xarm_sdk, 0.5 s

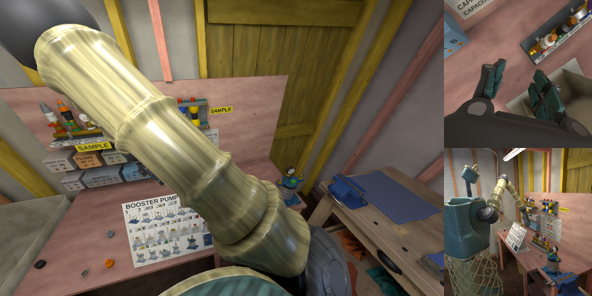R 728 -272 225, 1 -29 -96, -100 -8 1, 56. Base. Head -49 35. Camera 109 -66 822, 53 -62 -58, -76 -65 0
arm.set_servo_cartesian([728.1, -271.8, 225.1, 179.1, -17.1, -85.4])
arm.set_gripper_position(428)
base.move(0.0, 0.0, 0.0)
head.move(-49.2, 35.4)

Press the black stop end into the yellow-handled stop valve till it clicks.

arm.set_servo_cartesian([727.1, -274.2, 225.7, 179.1, -17.1, -85.4])
base.move(-0.1, 0.0, 5.0)
